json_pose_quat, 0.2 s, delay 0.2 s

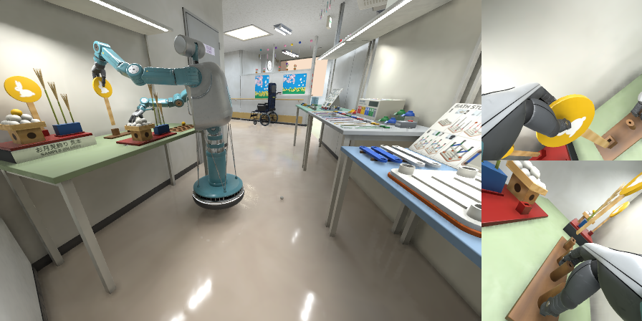R 644 -49 787, 5 15 -99, 30 94 16, 75, tips 15 -1 125, 23 90 127, 2 89 125. L 707 140 1094, 0 0 -100, -95 31 0, 3, tips 14 -39 124, 17 -57 125, 4 -56 125. Base. Camera -214 1410 1036, 0 -93 -37, -100 0 -1
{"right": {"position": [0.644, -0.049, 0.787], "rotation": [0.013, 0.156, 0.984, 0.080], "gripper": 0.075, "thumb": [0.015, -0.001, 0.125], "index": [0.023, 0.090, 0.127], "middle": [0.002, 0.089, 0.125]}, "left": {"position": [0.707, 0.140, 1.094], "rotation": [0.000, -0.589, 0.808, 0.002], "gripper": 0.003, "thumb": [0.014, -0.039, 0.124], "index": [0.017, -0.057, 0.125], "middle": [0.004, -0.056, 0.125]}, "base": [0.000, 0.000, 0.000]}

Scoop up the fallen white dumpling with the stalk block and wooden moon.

{"right": {"position": [0.643, -0.049, 0.795], "rotation": [0.012, 0.155, 0.984, 0.086], "gripper": 0.060, "thumb": [0.016, 0.032, 0.124], "index": [0.020, 0.079, 0.127], "middle": [0.005, 0.076, 0.123]}, "left": {"position": [0.707, 0.140, 1.095], "gripper": 0.000, "thumb": [0.019, -0.068, 0.109], "index": [0.019, -0.038, 0.117], "middle": [0.004, -0.046, 0.120]}}
